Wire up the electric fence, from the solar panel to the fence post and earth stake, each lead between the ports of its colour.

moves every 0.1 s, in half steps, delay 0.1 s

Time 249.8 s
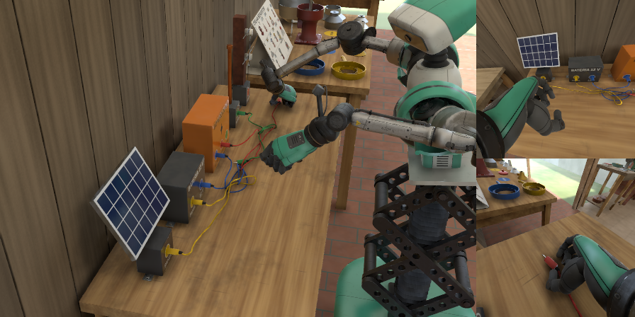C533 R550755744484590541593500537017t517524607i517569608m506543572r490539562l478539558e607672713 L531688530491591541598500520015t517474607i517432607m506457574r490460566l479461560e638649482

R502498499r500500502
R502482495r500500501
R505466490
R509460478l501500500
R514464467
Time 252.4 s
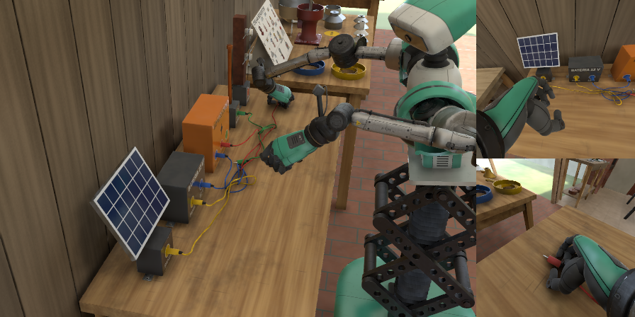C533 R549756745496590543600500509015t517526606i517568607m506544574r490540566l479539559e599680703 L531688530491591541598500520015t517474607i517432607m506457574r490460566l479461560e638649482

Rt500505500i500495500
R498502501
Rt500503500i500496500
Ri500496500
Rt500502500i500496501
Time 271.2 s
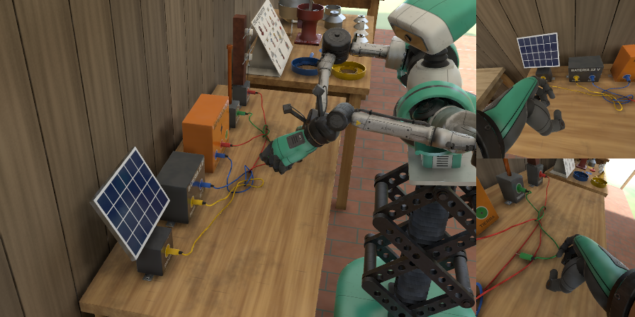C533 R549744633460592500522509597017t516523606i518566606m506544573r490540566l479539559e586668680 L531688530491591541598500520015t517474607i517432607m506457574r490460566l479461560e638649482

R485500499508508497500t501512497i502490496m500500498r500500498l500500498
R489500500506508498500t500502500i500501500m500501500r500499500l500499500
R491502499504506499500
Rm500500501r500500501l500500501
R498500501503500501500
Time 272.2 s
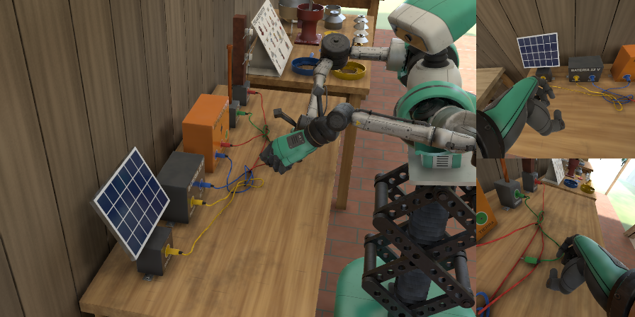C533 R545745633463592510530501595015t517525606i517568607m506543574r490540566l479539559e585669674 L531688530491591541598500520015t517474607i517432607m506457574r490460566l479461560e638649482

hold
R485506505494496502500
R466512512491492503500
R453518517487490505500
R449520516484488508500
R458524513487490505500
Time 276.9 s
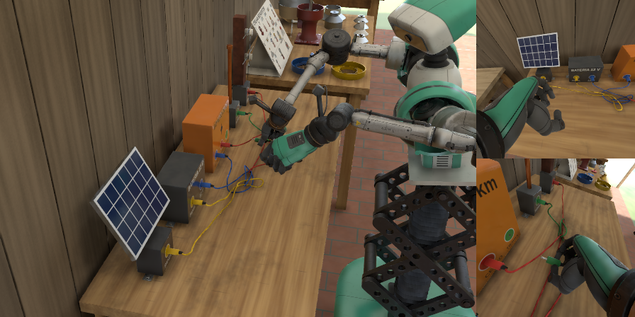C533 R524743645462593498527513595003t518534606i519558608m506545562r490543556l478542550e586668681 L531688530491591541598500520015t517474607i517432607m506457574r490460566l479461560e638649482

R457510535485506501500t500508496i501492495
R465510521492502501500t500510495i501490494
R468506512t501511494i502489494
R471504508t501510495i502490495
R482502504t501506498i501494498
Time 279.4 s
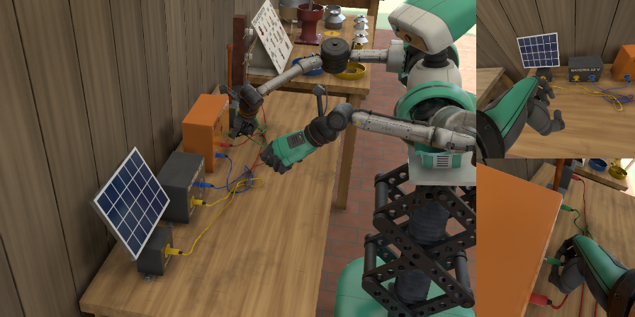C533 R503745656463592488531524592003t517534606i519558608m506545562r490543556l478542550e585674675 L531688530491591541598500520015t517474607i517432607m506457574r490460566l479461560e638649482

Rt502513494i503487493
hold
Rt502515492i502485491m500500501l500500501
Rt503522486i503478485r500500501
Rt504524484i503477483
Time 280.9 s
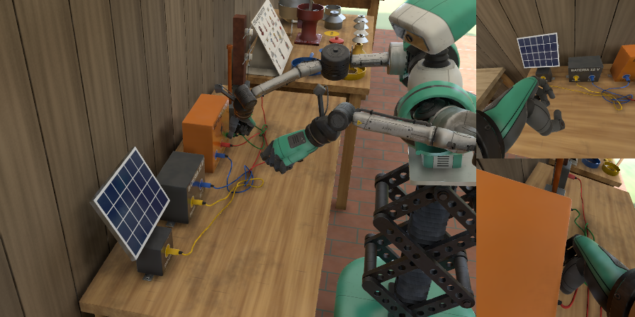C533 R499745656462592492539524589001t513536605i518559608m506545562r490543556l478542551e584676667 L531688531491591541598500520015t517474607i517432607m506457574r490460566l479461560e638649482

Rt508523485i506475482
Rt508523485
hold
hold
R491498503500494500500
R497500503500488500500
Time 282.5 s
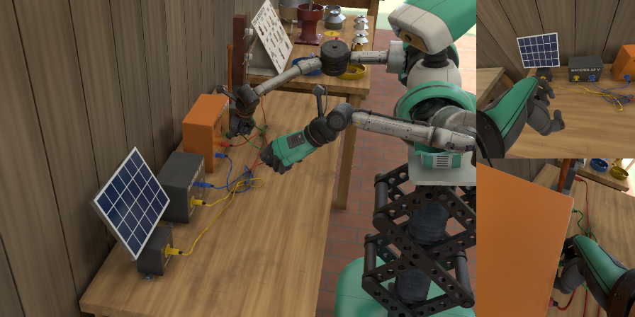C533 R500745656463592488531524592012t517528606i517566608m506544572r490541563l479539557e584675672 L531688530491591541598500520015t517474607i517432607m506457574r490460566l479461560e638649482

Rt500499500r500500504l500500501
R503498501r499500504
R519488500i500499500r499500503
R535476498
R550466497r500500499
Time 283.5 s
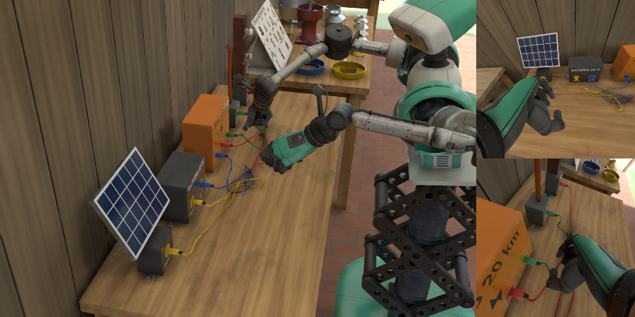C533 R514735655462592488530524592015t517526606i517568608m506543575r490540567l478539559e589666687 L531688530491591542598500520015t517474607i517432607m506457574r490460566l479461560e638649482

hold
R500500500
hold
hold
R514486514502494499500 L481506490499488498500
R528468530504486499500 L458514479501476496500
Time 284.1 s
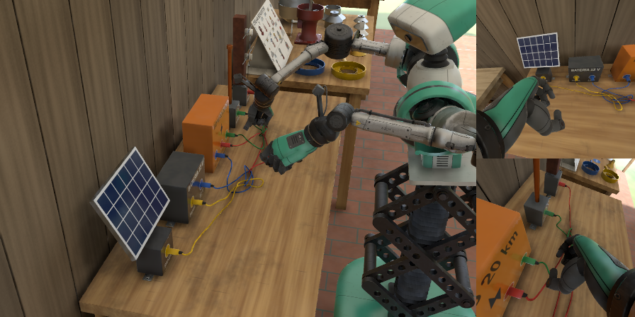C533 R515735656463592488530524592015t517526606i517568608m506543575r490540567l478539559e589665687 L530688530491591541598500521015t517474607i517432607m506457574r490460566l479461560e638649482

R540454547504478501500 L439522471502464493500
R548444557505472502500 L426530465503456490500
R555438565507468502500 L417540460503452490500
R559434568509466501500 L412546457503450490500
R562436571509466501500 L412554455504448492500
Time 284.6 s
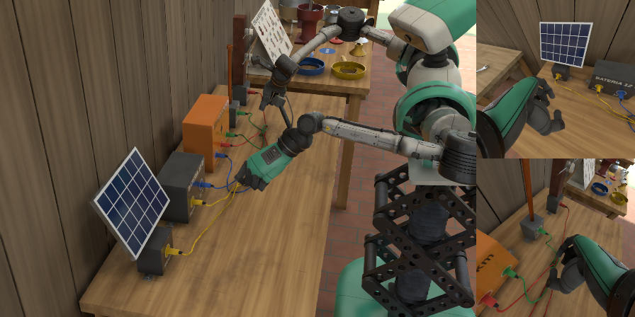C533 R527720670464592484506519598015t517526606i517568608m506543575r490540567l478539559e601657706 L511696521484591539583491554015t517474607i517432607m506457574r490460566l479461560e621653481

R562438571507466502500 L416562456504450494500
R560444566505468502500 L420570461506452494500
R553452559505470502500 L424574466506454494500
R540466547504476501500 L426578467505456496500
R527476535503484501500 L429580468505458496500
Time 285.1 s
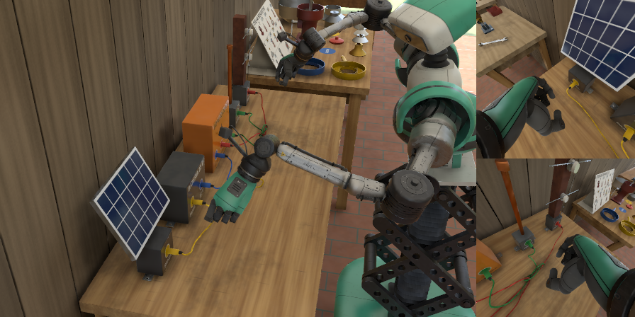C533 R543705687467592479477513596015t517526606i517568608m506543575r490540567l478539559e628654725 L489714510474590536552481584015t517474607i517432607m506457574r490460566l479461560e597683488

R515486518503492501500 L437574472505462496500
L445566477503468497500
L457552481502476499500
L470536487500482500500
L485516493500490500500
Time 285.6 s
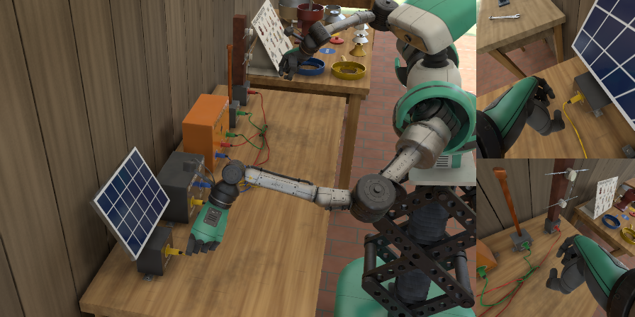C533 R545703690468592479471512595015t517526606i517568608m506543575r490540567l478539559e636655728 L475732503468589532525476594015t517474607i517432607m506457574r490460566l479461560e582695502

L495504498
hold
hold
hold
L485506505
L472516510
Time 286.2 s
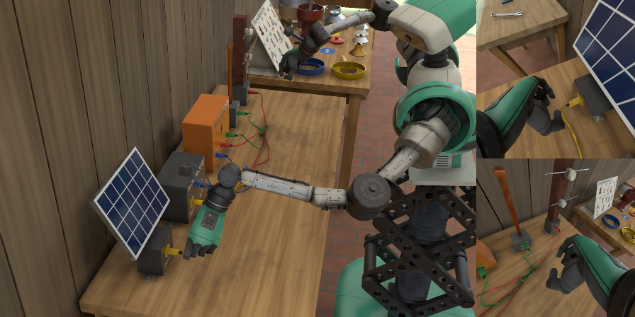C533 R546703690468592479471512595015t517526606i517568608m506543575r490540567l478539559e636655728 L473733502467589531522476594015t517474607i517432607m506457574r490460566l479461560e580695505

L465524515
L465524515
L472522512
L482520509
L488518507
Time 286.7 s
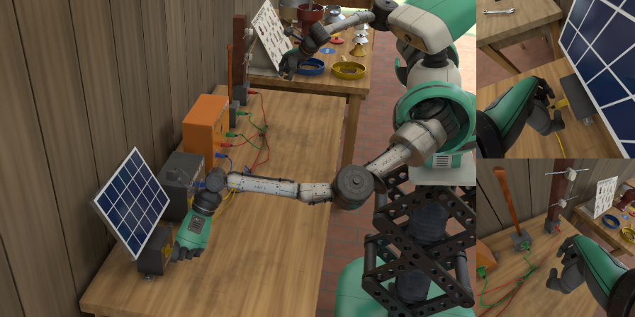C533 R545703690468592479471512595015t517526606i517568608m506543575r490540567l478539559e636655728 L465740506467589531522475594015t517474607i517432607m506457574r490460566l479461560e573696514

L489514506
L496510506
hold
hold
hold
Lt500495499i500505500
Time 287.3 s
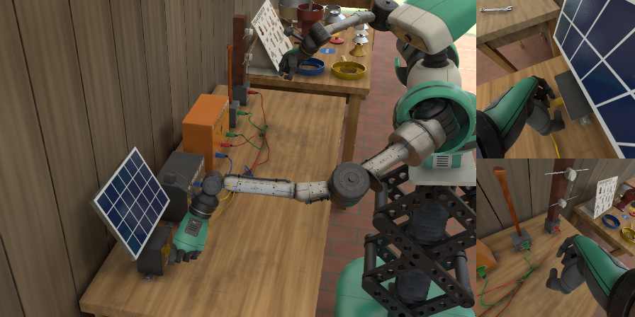C533 R546703690468592479471512595015t517526606i517568608m506543575r490540567l478539559e636655728 L463742507467589531522476594015t517474607i517432607m506457574r490460566l479461560e571696517

hold
hold
Lt501498500i501505500
Li501505500
Lt500499500
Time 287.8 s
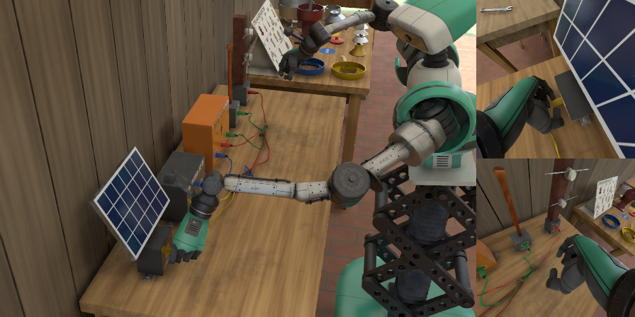C533 R546703690468592479471512595015t517526606i517568608m506543575r490540567l478539559e636655728 L463742507467589531522476594007t517469606i518437608m506457574r490460566l479461560e571696517

Lt500498500i500499500
Lt500497500
Lt500496500
hold
Lt500497500
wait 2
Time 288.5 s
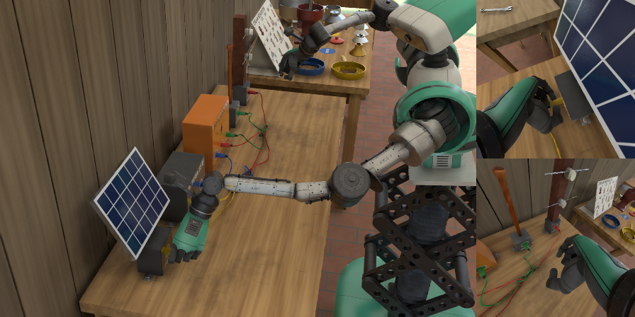C533 R546703690468592479471512595015t517526606i517568608m506543575r490540567l478539559e636655728 L463742507467589531522476594002t518464606i518437608m506457574r490460566l479461560e571696517

Lt500502499i500502499
Lt501497497i501507497m500500498r500500498l500500498
Lt501492495i502511495m500500497r500500497
Lt501490495i502511494l501500497
Lt501490495i502511495m500500497r500500497l501499497
Lm500500497r500500497
Lm500500497l501500498
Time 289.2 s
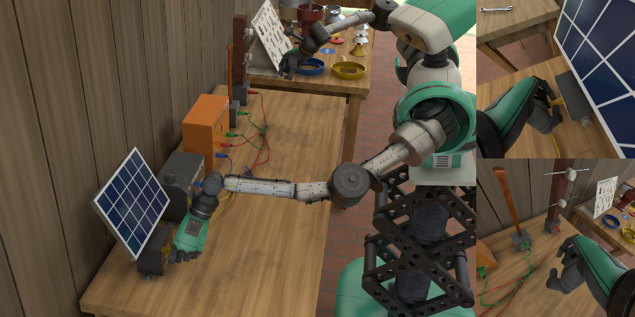C533 R546703690468592479471512595015t517526606i517568608m506543575r490540567l478539559e636655728 L464742507467589531522476594001t518464605i519439607m506457571r490460562l479460556e571696517

Li501511494m501500497r500500497l500500498
Lt502484490i503517490m501500497l500500498
Lt503478485i504522485m500500497r500499497l500500498
L500500500t503482488i504519488m500500497l500499498
Lt502484490i503517490m500500497r499499498l500499498
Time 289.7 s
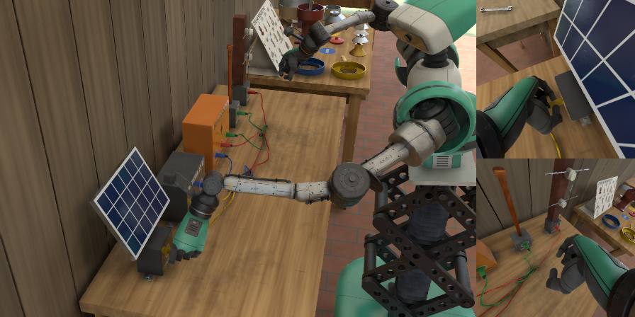C533 R546703690468592479471512595015t517526606i517568608m506543575r490540567l478539559e636655728 L463742507467589531522476594001t518463606i518439608m507457566r491460559l479460554e571696517

Lt501488493i502512493m500500497r499499498l500499498
L498498501m500499498
L496496506501498502500t501486492i501515491r500499499l500499499
L493498509498494501500t502490494i502511494m500498499r500498499l500499499
L488498513500492500500t502489493i502513493m500499500
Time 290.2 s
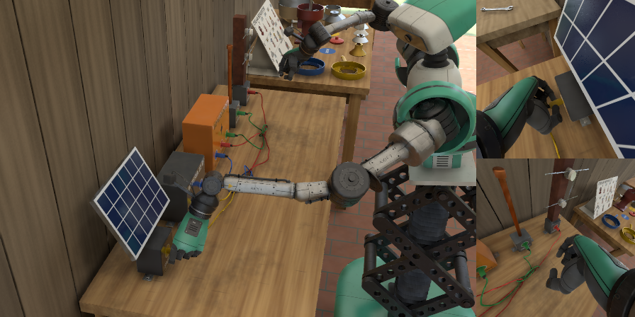C533 R546703690468592479471512595015t517526606i517568608m506543575r490540567l478539559e636655728 L463742507466589530521476595001t517463606i518439608m507456562r490458556l478458551e571696518

L485498518501490502500t503486492i503515492
L485498518501492502500t504484490i504517490
Lt505482489i503520487
Lt505481488i498523483
L496498512t506480487i505525482
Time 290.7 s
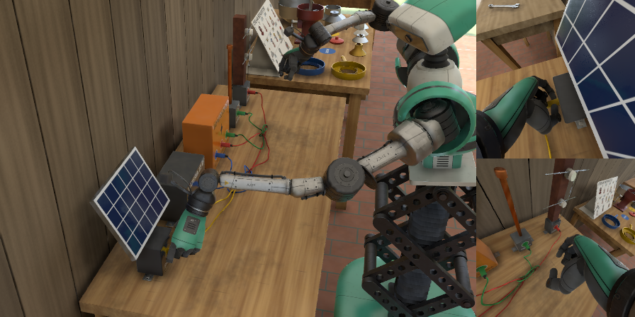C533 R546703690468592479471512595015t517526606i517568608m506543575r490540567l478539559e636655728 L461742508464589528514476596000t515461604i518437609m506455562r490457555l478458550e569695521

hold
hold
hold
L498500507500506500500
L498500501500510500500
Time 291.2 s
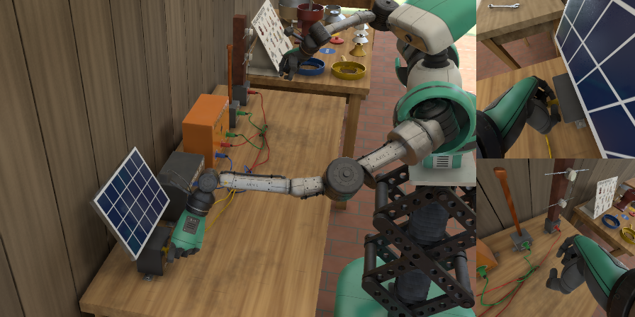C533 R546703690468592479471512595015t517526606i517568608m506543575r490540567l478539559e636655728 L461742508464589528515475596000t515461604i518437609m506455562r490457555l478458550e568694522

L501500497498512501500
L501500496498510501500
L501500496500506500500
Lt504483489i504519487
Lt501494497i501507497
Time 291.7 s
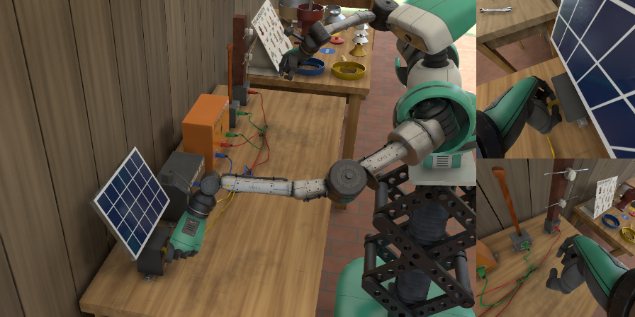C533 R546703690468592479472512595015t517526606i517568608m506543575r490540567l478539559e636655728 L462742507466589531522476594001t517463606i518439608m506455562r490457555l478458550e569695520

Lt499500500i500499500
Lt499501500i499498500
Lt500502500i500497500
Lt500502500i499497500
Lt500506501i499495500m500501502r500501501l500501501
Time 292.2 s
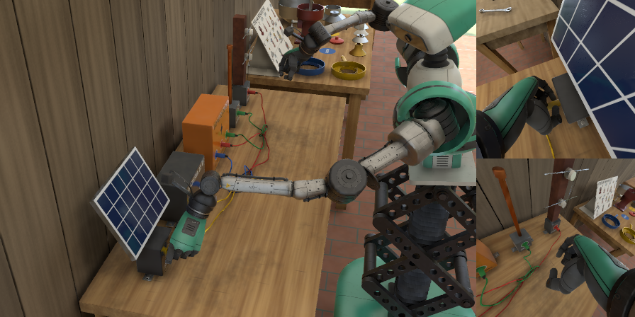C533 R546703690468592479471512595015t517526606i517568608m506543575r490540567l478539559e636655728 L462742507466589531522476594004t516465606i518437609m506455562r490457555l478458550e570695520

Lt500510500i499495499m500501506r500503503l501503503
Lt501509500i500497499r500501505l500501504
Lt501505500m500500506r500501504l501502504
L502498499t501501500m500500506r500501507l501501505
L515488495r500501505l500500503
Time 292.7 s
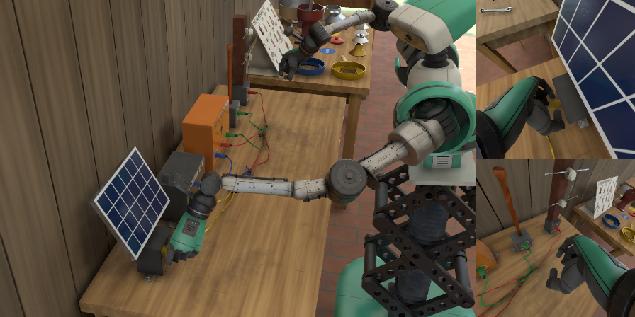C533 R546703690468592479471512595015t517526606i517568608m506543575r490540567l478539559e636655728 L462742507466589531522476595015t517474607i517432608m506456569r490459560l478460555e570695519

L529476487m500500504r500500504l500500503e526500454
L540466481r500500502
L544464480
L539468484l501500501
L529474487
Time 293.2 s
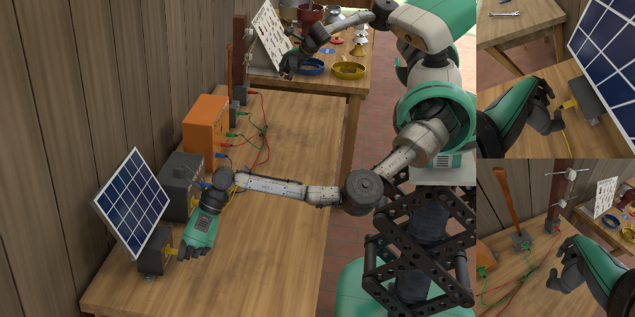C533 R546703690468592479471512595015t517526606i517568608m506543575r490540567l478539559e636655728 L470735503466589530522476595015t517474606i517432608m506456574r490460566l478461559e577695509

L516486492
hold
hold
hold
L504492524
L511484547
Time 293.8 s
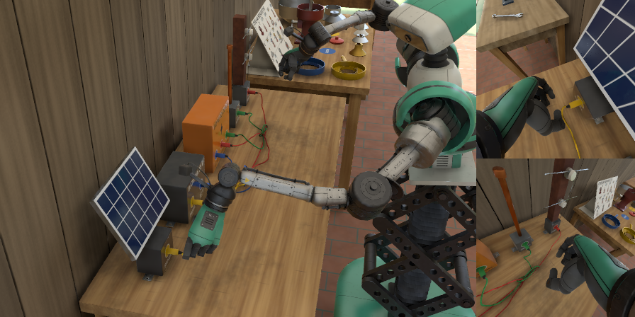C533 R546703690468592479471512595015t517526606i517568608m506543575r490540567l478539559e636655728 L473732501466589531522476595015t517474606i517432608m506456574r490460566l479461559e580694504

L517478570
L520476586
L523482600
L526490608e489510517
L527502609
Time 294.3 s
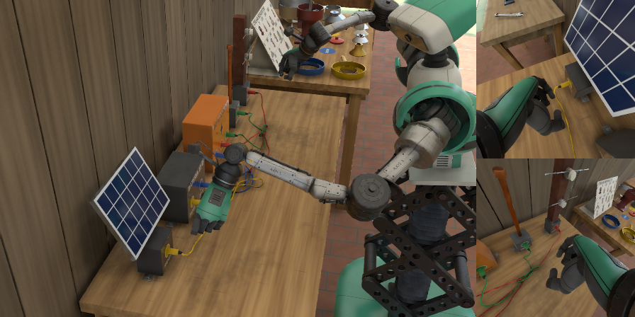C533 R546703690468592479471512595015t517526606i517568608m506543575r490540567l478539559e636655728 L478727521466589530522476595015t517474606i517432608m506456574r490460566l479461559e580697506

L525512606
L523520598
L520524586
L515522567
L511516547
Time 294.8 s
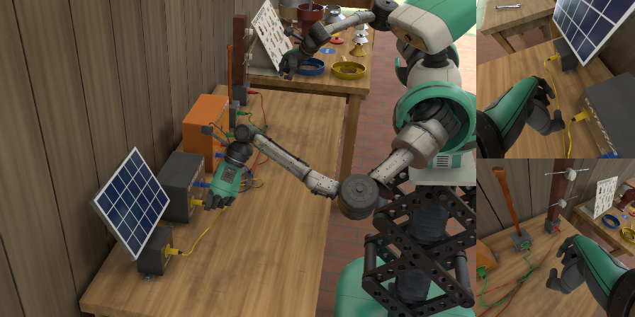C533 R546703690468592479471512595015t517526606i517568608m506543575r490540567l478539559e636655728 L484731548466589530522476595015t517474606i517432608m506456574r490460566l479461559e577702513

L506508523
L503504508
hold
hold
hold
L487508505
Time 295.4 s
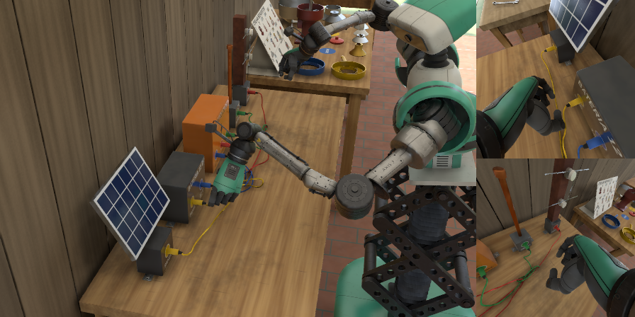C533 R546703690468592479471512595015t517526606i517568608m506543575r490540567l478539559e636655728 L486733555466589531522476594015t517474606i517432608m506456574r490460566l479461559e576704516

L472518510
L465526515e480496528
L463526515
L471524513
L483520511
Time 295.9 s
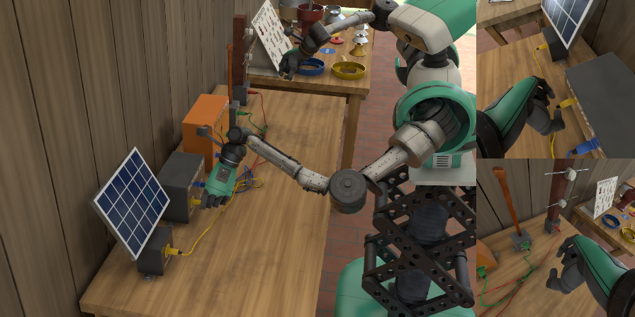C533 R546703690468592479471512595015t517526606i517568608m506543575r490540567l478539559e636655728 L479738557466589531522476594015t517474606i517432608m506456574r490460566l479461559e572704522

L488518509
L491516505
L494510502
hold
hold
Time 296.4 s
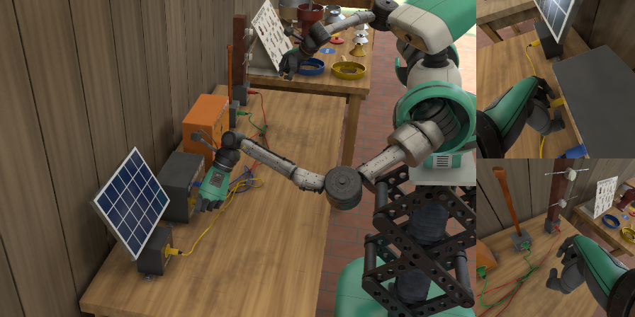C533 R546703690468592479471512595015t517526606i517568608m506543575r490540567l478539559e636655728 L475743559466589531522476594015t517474606i517432608m506456574r490460566l479461559e571704526

hold
Lt500495500i500505500
hold
Li500505500
Li501505500
Li500505500
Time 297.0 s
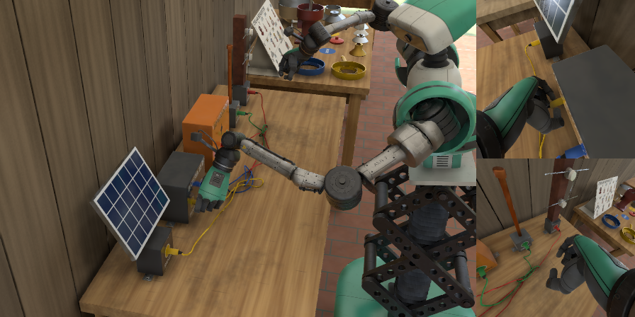C533 R546703690468592479471512595015t517526606i517568608m506543575r490540567l478539559e636655728 L475743559466589531522476594008t517470606i518437608m507456574r490460566l479461559e571704526

Lt500499500i500505500
Lt500497500i500500499
Lt500496500i500499499
Lt500496500
Lt500498500
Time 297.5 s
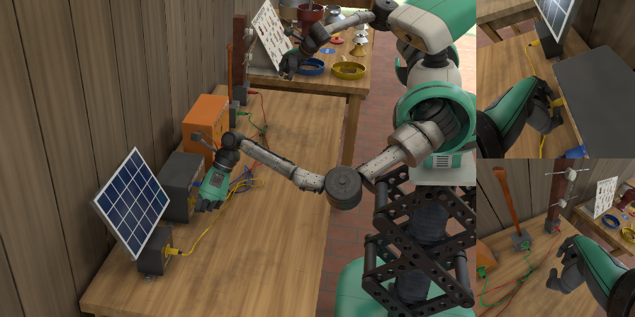C533 R546703690468592479471512595015t517526606i517568608m506543575r490540567l478539559e636655728 L475743559466589531522476594004t517467607i518439608m507456574r490460566l479461559e571704526

Lt501498498i501505498m500500499r500500499
L500500500t501494496i502510496m500500497r500500497l500500498
Lt502490494i503513494
Li502511494m500500497r500500497l501500497
Lt501490495i502511494m500500497r500500497
Li501512494m500500497l501499498
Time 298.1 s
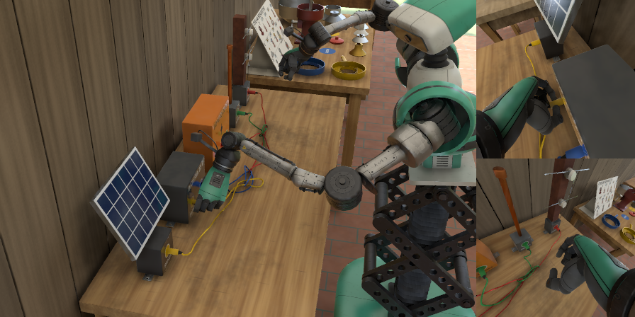C533 R546703690468592479471512595015t517526606i517568608m506543575r490540567l478539559e636655728 L476743559466589531522476594001t518464605i519440607m507456571r490460563l479461557e571704526

Lm500500497r500500497l500500498
Lm500500497l500500498
Lm500500497r500500497l500500498
Lt502484490i503517489m500500497r500499498l500499498
Lt503479486i505522484m500500497
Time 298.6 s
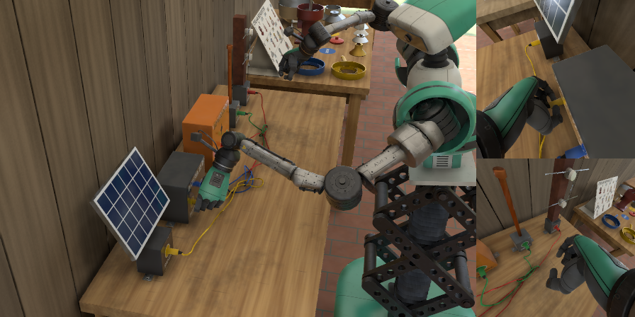C533 R546703690468592479471512595015t517526606i517568608m506543575r490540567l478539559e636655728 L475743559466589531522476594001t518464606i518440608m507456566r491460559l479460553e571704526

Lt503478486r499499499l500499498
Lt503477485i505524483m500499498r499499499
Ll500499499
Lr500499499l500499499
L497498503500498500500r500499499
L493496509500494500500
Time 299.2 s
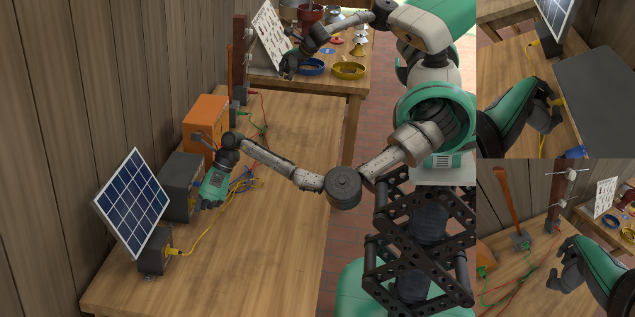C533 R546703690468592479471512595015t517526606i517568608m506543575r490540567l478539559e636655728 L475743559466589531522476595001t517464606i518440608m507455563r490459557l478458551e571704526

L490496512500492500500
L486496514501490502500
L486496514
L488496513499498503500
hold
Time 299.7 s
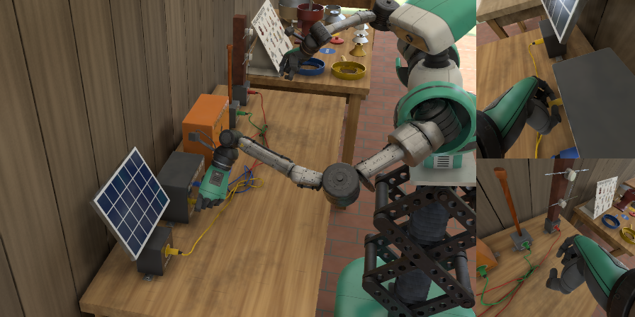C533 R546703690468592479471511595015t517526606i517568608m506543575r490540567l478539559e636655728 L475743559464589528515476596000t515463605i518440608m507455563r490458556l478458551e569704530

hold
L494496506500506500500
L499498503500512500500
L502498499500512500500
L503498497500510500500
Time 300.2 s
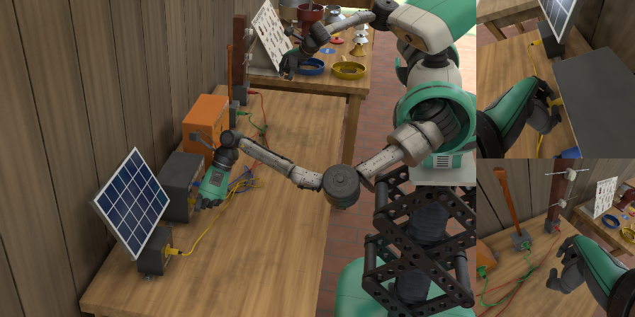C533 R546703690468592479471512595015t517526606i517568608m506543575r490540567l478539559e636655728 L475743559465589529519476595000t516463605i518440608m507455563r490458556l478458551e570704528

L502498499
L502498499500504500500t503483489i504519488r500499500
Lt501494497i502507497
Lt500501500i500500501r500501500
Li499499500r500501500
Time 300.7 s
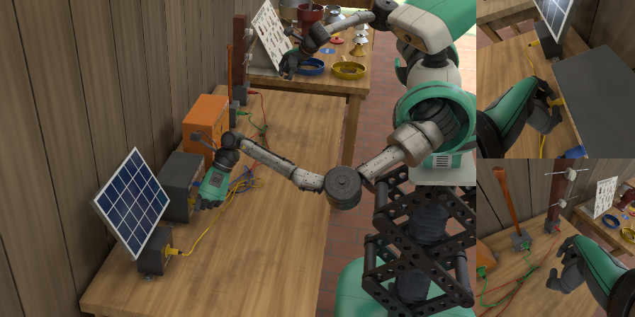C533 R546703690468592479472512595015t517526606i517568608m506543575r490540567l478539559e636655728 L475743559467589531522476594001t517464606i519440609m507455563r490457556l478458551e571705526

L501500502t499502500i499498500
Lt500502501i500498499
Lt499506500i499495499m500501502r500500501l500501501
Lt500509501i499493498m500501505r500502503
Lt500507501i499495499m500502507r500501506l501502505
